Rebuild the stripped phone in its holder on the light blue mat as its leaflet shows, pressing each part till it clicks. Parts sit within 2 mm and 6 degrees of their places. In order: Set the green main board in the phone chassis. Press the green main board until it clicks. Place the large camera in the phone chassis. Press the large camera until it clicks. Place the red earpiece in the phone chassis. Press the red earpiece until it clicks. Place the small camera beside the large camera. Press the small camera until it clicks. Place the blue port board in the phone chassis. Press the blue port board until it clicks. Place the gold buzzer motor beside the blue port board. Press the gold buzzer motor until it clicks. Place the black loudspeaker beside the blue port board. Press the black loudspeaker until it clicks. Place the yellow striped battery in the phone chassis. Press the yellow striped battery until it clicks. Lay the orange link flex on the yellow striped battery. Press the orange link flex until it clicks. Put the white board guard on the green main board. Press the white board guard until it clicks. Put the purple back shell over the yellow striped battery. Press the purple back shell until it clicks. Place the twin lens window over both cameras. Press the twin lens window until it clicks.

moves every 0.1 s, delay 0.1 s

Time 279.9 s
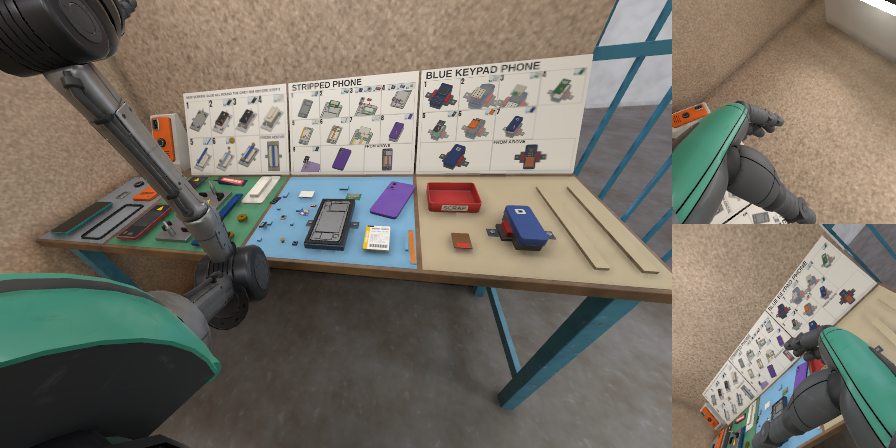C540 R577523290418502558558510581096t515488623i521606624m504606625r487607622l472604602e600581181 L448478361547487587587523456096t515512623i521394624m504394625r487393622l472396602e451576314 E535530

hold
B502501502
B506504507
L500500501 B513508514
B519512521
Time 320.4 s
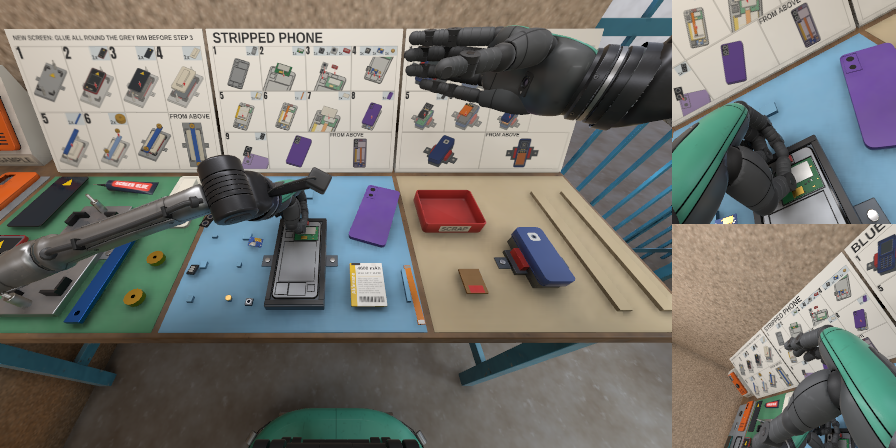C550 R527519324400502501501510599096t515488623i521606624m504606625r487607622l472604602e608577247 L487593329524597501499501400000t518460606i519448608m507456574r490460566l478461559e396558270 E500538

Lt500499500i500502499
Lt500497499i501504498m500500497r500500498l501499498
L500505501t500495498i501506497r500500497
L499499500m500500497r500500497l501499497
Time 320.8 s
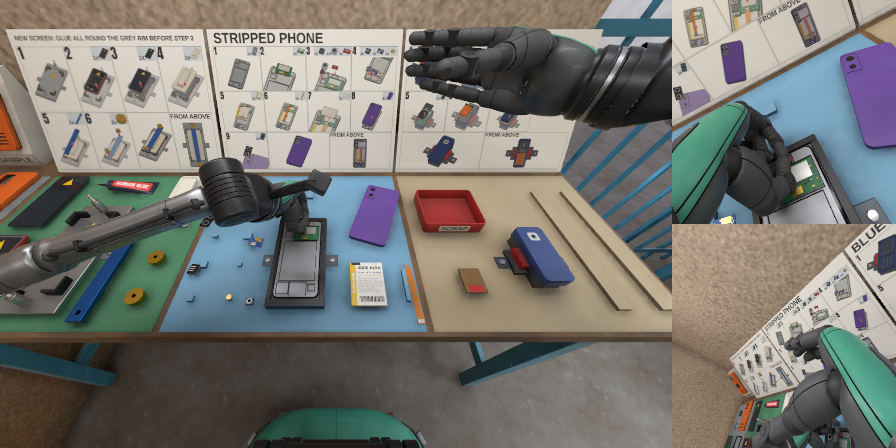C550 R527519324400502501501510599096t515488623i521606624m504606625r487607622l472604602e608577248 L487594329525597501499502400000t518460604i519449606m507456572r490460565l479461558e397558270 E500538

L500494500m500500497r500500497
L500490500m500500497r500500497l500500498
L500491500t501495498m500500497r500500497l500500498
Lm500500497r500500497l500500498
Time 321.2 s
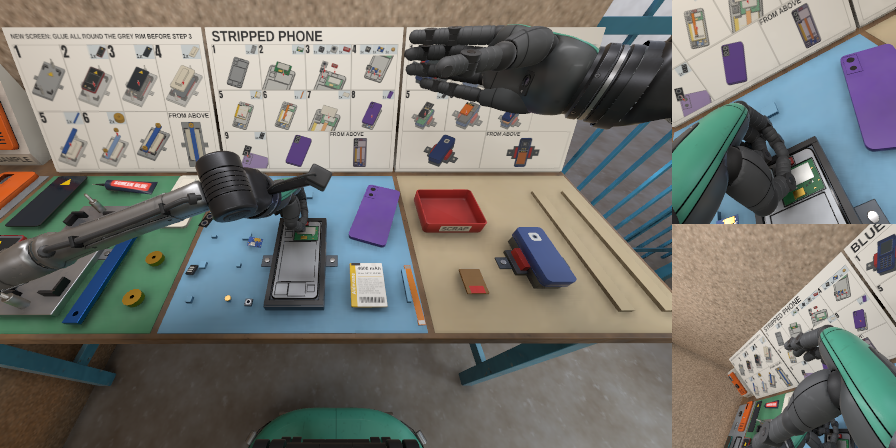C550 R527519324400502501501510599096t515488623i521606624m504606625r487607622l472604602e608576247 L487592328524597500499501400000t517460605i519449607m507456569r490460561l479460556e397557269 E500538

L500499500m500500497r500499497l500499498
Lm500500497l500499498
Lm500500497r499499498l500499498
L500500501t501496499i501504498m500500497r499499498l500499498 B499500500
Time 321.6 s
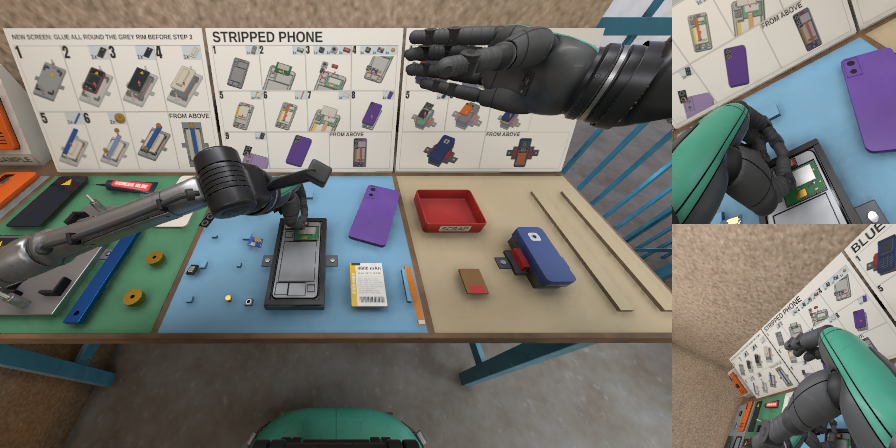C550 R527519324400502501501510599096t515488623i521606624m504606625r487607622l472604602e608576247 L487591329524597501499501400000t517460606i519449607m507456565r490459558l478459553e397557270 E500538

L500500503t500499500i500502499m499499499r500498499l500499499 B497500500
L500499506m499500502r500499501l500500501 B494500500
L500499508t500498499m500500504r500500503l501501502 B491500501
L501499510m500500504l501501503 B489500501
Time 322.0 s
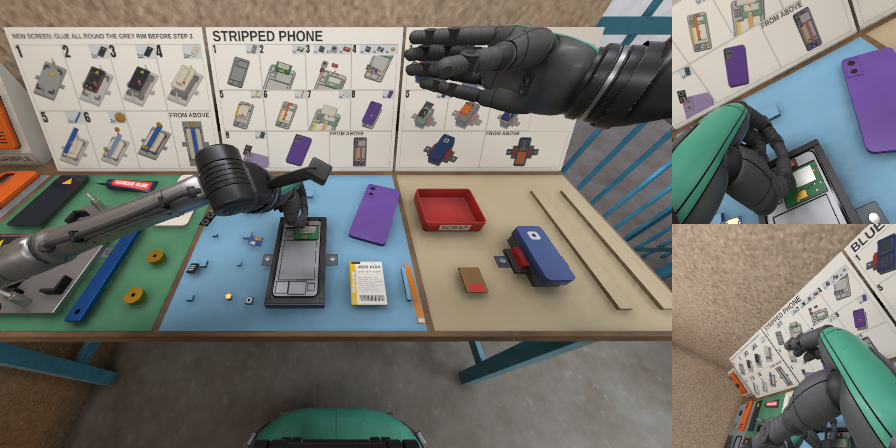C550 R527519324400502501501510599096t515488623i521606624m504606625r487607622l472604602e608576247 L487591330524597500499501400000t517460606i519449608m506456563r490458557l478458552e397557270 E500538

L501499512r500500502 B487500501
L501499514t500499499r500500501 B486500500
L500500516m500500501 B485500501
L500499516 B484500501
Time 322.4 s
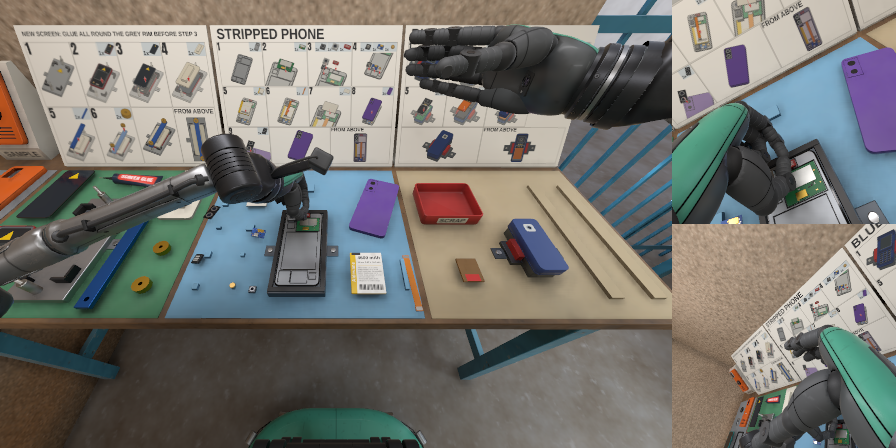C550 R527519324400502501501510599096t515488623i521606624m504606625r487607622l472604602e608576246 L487591336524597500499501400000t517461606i519449608m506456567r490458560l479459554e400557272 E500538

L501499516l500501500 B484500501
L501499515 B484500500
L501500515 B485500500
L501500514e504496505 B486500501
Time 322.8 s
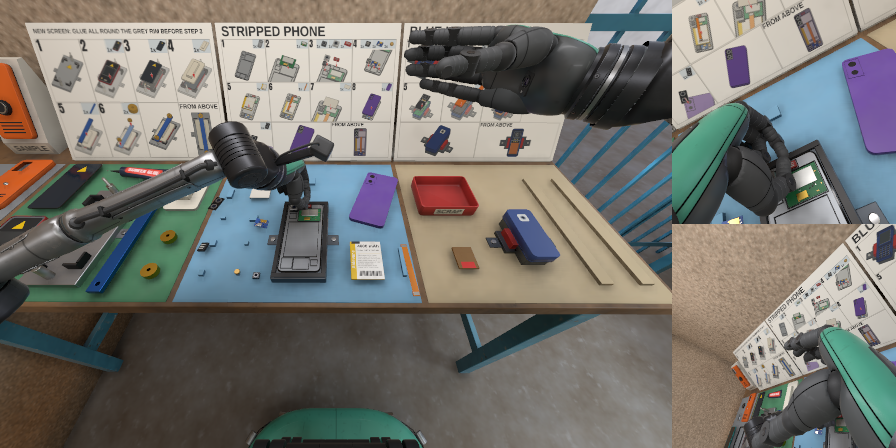C550 R527519324400502501501510599096t515488623i521606624m504606625r487607622l472604602e608576246 L488591343524597500499500400000t517461606i519449608m506456567r490458560l478460554e403557274 E500538

L500500512 B488500501
L500500511500501500500 B489500501
L500500508t501498500 B491500500
L500499506 B494500500
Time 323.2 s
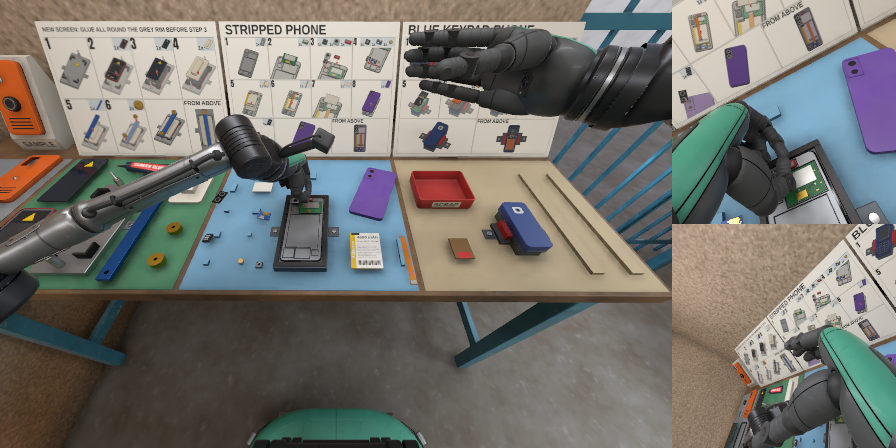C550 R527519324400502501501510599096t515488623i521606624m504606625r487607622l472604602e608577247 L488591347524597500499500400000t517461606i519449608m506456567r490458560l478460554e404556277 E500538

hold
Lt500498499
hold
hold
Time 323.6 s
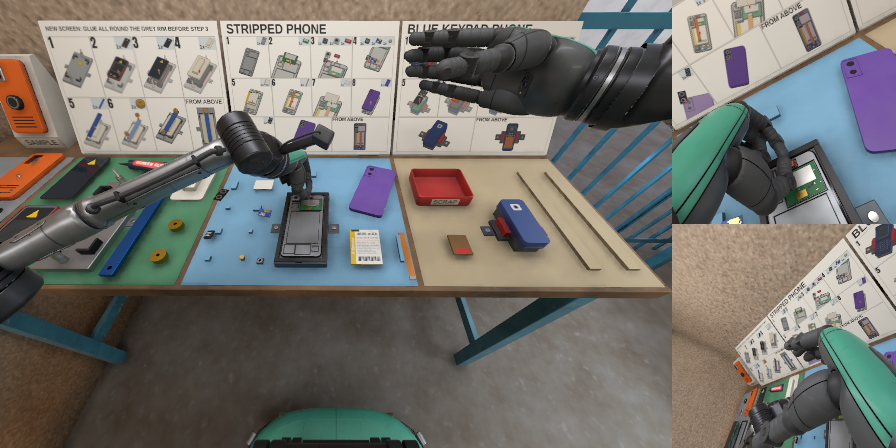C550 R527519324400502501501510599096t515488623i521606624m504606625r487607622l472604602e608577247 L488591349524597500498501400000t518460606i519449608m506456567r490458560l478460554e404556277 E500538

Lt500499499
hold
hold
hold
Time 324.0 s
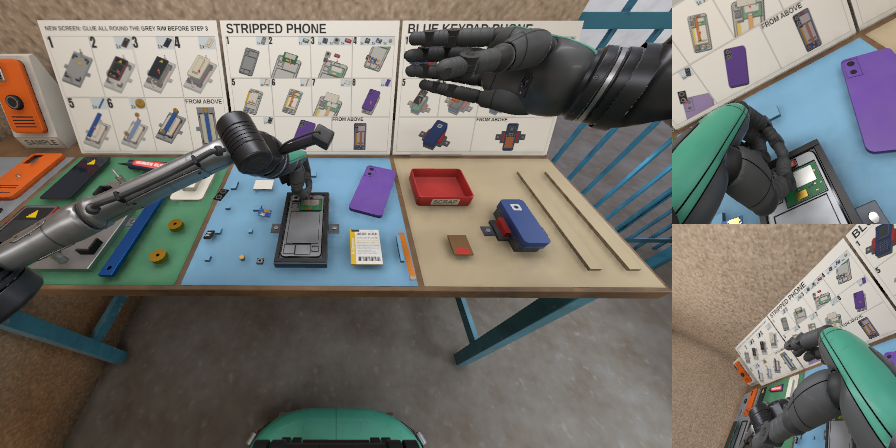C550 R527519324400502501501510599096t515488623i521606624m504606625r487607622l472604602e608577247 L488591349524597500498501400000t517461606i519449608m506456567r490458560l478460554e404556277 E500538

L498495497t500499499i500500499m500500501r500500501l501500501
L496491493t500503500i499495500m500500502r500500502l501500502
L492488485500500502500t500508501i499489500m500500502r500499503l500500503
L489490476500501504500t500509502i498489501m500500502r500499503l500500503
L483492466500501507500t500506500m500500502r500500502
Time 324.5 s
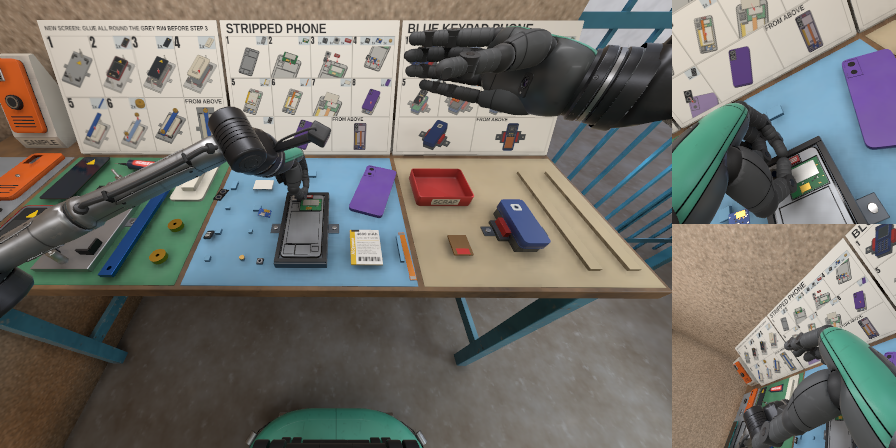C550 R527519324400502501501510599096t515488623i521606624m504606625r487607622l472604602e608577247 L486588346523597500499501400000t517464606i519444607m507456569r490458562l479460556e402555276 E500538

L479496458500501509500m500500502l500500502
L477500455500501510500m500500502r500501501
L477504454499501510500i500500499m500500502l500501501e479491479
L478510456499501509500m500500502r500501501e481490479
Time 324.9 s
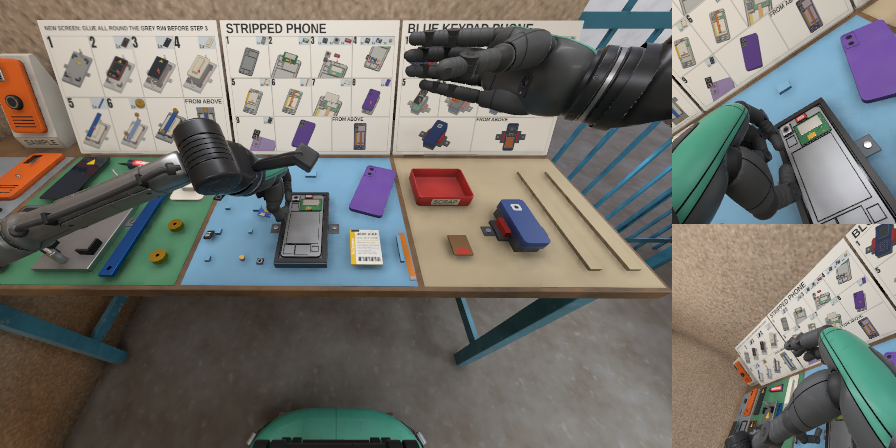C550 R527519324400502501501510599096t515488623i521606624m504606625r487607622l472604602e608577247 L478586330512599501497502400008t517470606i518436608m507456572r490458564l478460559e394553269 E500538

L480514459499501509500t500500501m500500502r500501501
L484518467
L489519477499500504500
L493517487r500500501
